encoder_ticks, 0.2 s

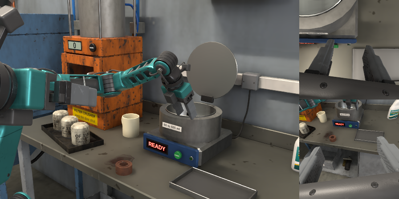R joints 59 34 -10 111 -70 87 -23, 400 -108 1290, 8 94 -32, 99 -5 11, 94. L joints 65 66 -45 99 -128 108 76, 482 479 1097, 25 43 -87, 87 -50 0, 52. Torso joints 243. Camera 687 -510 1418, -31 91 -26, 95 33 1
2721,2439,1932,3307,1252,3036,1792,94,2789,2799,1535,3171,587,3281,2913,52,243

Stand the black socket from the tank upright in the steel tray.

2721,2439,1932,3307,1252,3036,1792,94,2790,2859,1554,3125,612,3228,2806,52,242
